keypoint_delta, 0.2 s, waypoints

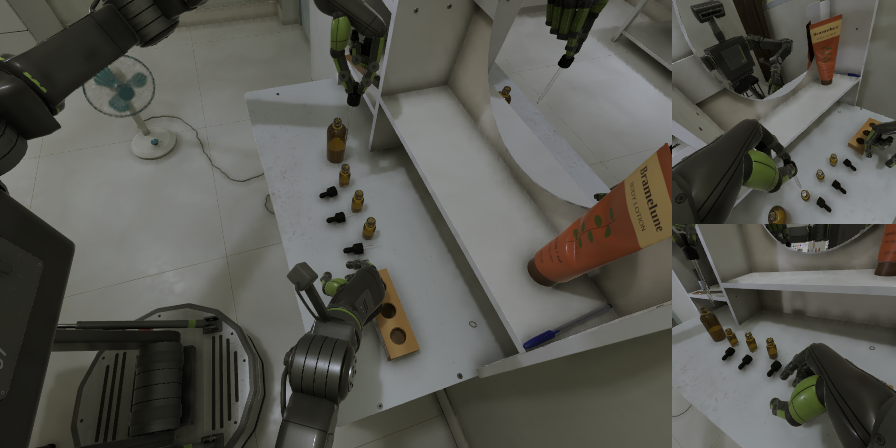R 30 539 226, -31 74 59, 89 0 46, 17, tips 15 24 124, 15 69 125, 6 43 74, -10 40 66, -22 39 60. L 45 336 461, 0 94 -35, -100 3 7, 0, tips 15 -39 124, 17 -56 125, 7 -45 65, -10 -42 58, -21 -41 53. Base. Camera 594, 4 86 51, 100 -4 0

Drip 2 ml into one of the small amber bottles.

R500501500t500500500i500500500m500500501r500500500l501501500 L479501543510499498510499503t500496499i500505498m500500500r500501500l501500501 B500500500
